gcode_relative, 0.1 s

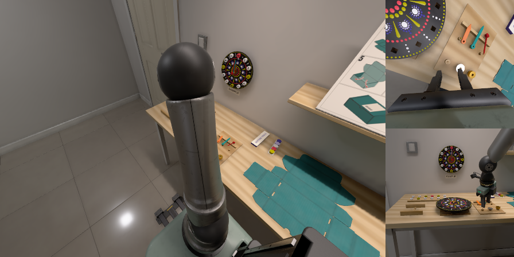R 303 -263 63, -17 -29 -94, -77 -56 31, 39. Base. Camera -7 97 672, 53 -46 -72, -66 -76 0

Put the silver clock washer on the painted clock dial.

G91 G1 X-11.2 Y-6.3 Z-1.9 A3.6 B-2.6 C-2.1 S38.8
